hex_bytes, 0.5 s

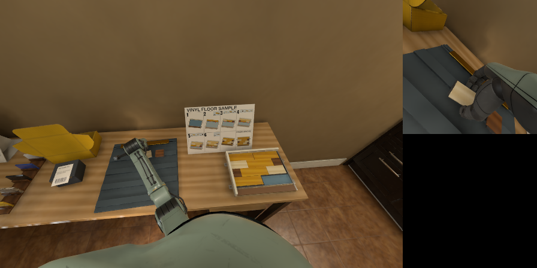R -367 791 523, 0 100 0, -32 0 95, 52, tips 19 20 149, 31 91 150, 8 92 150, -13 51 68. Base. Head 23 49. Camera 1683, 0 75 66, 100 0 0

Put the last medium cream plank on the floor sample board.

9BD5F96337F780AA19AC4800800800800800800800800800800800800800800800800800
